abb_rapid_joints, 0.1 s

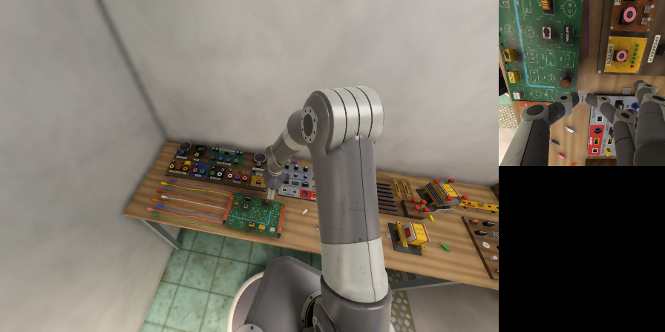R joints -36 42 1 112 -10 29 17, 468 297 107, 3 1 -100, 97 25 3, 8, tips 0 -16 174, 30 99 175, 0 15 177, -30 98 175. Torso joints 869. Base. Head 26 53. Camera 6 190 930, 53 26 -80, 44 -90 0
MoveAbsJ [-35.7,41.7,0.8,111.9,-10.0,28.9,16.8], vmax, fine, tool0;
g_MoveTo 7.9;
Set_thumb [0.0,-16.0,174.4];
Set_index [30.3,98.8,175.0];
Set_middle [0.0,15.2,177.2];
Set_ring [-30.3,98.5,174.7];
Set_torso [869.4];
Set_base [0.0,0.0,0.0];
Set_head [26.2,53.5];

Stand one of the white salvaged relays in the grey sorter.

MoveAbsJ [-29.0,44.1,1.6,107.2,-11.4,30.9,10.3], vmax, fine, tool0;
g_MoveTo 0.0;
Set_thumb [0.0,9.4,161.8];
Set_index [30.3,98.3,175.2];
Set_middle [0.0,-23.7,154.4];
Set_ring [-30.3,96.4,175.7];
Set_base [-0.1,0.0,0.0];
Set_head [26.0,53.5];
